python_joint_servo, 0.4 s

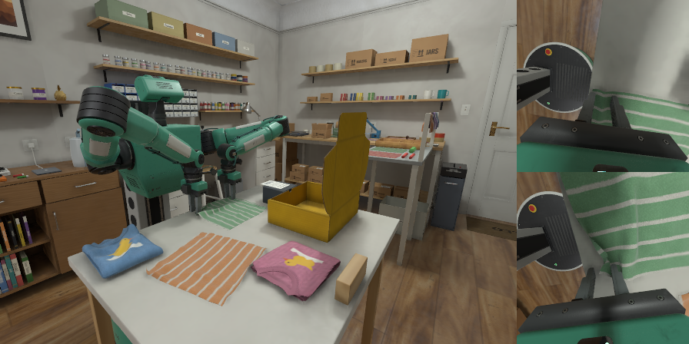R joints 116 16 -114 135 -83 62 21, 332 -35 13, 1 -1 -100, 100 1 1, 29. L joints 108 43 -110 144 93 -78 8, 326 168 14, -3 7 -100, 100 0 -3, 28. Torso joints 472. Base. Camera 1094 -590 401, -60 76 -25, 78 62 0
right.servo_j([2.031, 0.287, -1.994, 2.348, -1.441, 1.085, 0.359])
right.gripper.move(0.029)
left.servo_j([1.885, 0.752, -1.929, 2.518, 1.628, -1.370, 0.145])
left.gripper.move(0.028)
torso.move(0.472)
base.move(0.000, 0.000, 0.000)

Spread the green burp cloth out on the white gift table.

right.servo_j([2.079, 0.312, -1.951, 2.341, -1.350, 1.111, 0.308])
right.gripper.move(0.028)
left.servo_j([1.937, 0.765, -1.874, 2.510, 1.727, -1.400, 0.114])
